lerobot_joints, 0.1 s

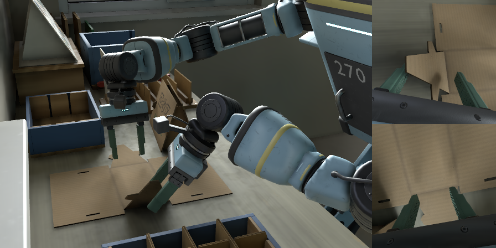R joints 91 40 -65 78 81 -83 126, 590 -249 797, 1 26 -97, 100 -7 -1, 56. L joints 80 10 -65 90 -157 80 46, 596 -26 810, 57 -18 -80, -34 -94 -3, 80. Torso joints 384. Camera 816 655 1268, -36 -85 -40, -92 39 0
{"right_j1.pos": 90.9, "right_j2.pos": 40.2, "right_j3.pos": -64.9, "right_j4.pos": 77.9, "right_j5.pos": 80.9, "right_j6.pos": -82.9, "right_j7.pos": 126.1, "right_grip.pos": 51, "left_j1.pos": 80.5, "left_j2.pos": 9.6, "left_j3.pos": -64.9, "left_j4.pos": 90.4, "left_j5.pos": -156.6, "left_j6.pos": 79.5, "left_j7.pos": 46.0, "left_grip.pos": 72, "t1.pos": 384.1}

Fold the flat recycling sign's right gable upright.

{"right_j1.pos": 92.3, "right_j2.pos": 42.3, "right_j3.pos": -66.5, "right_j4.pos": 77.9, "right_j5.pos": 78.7, "right_j6.pos": -85.6, "right_j7.pos": 125.1, "right_grip.pos": 51, "left_j1.pos": 82.4, "left_j2.pos": 7.5, "left_j3.pos": -71.1, "left_j4.pos": 87.3, "left_j5.pos": -160.5, "left_j6.pos": 80.3, "left_j7.pos": 60.6, "left_grip.pos": 69, "t1.pos": 384.0}
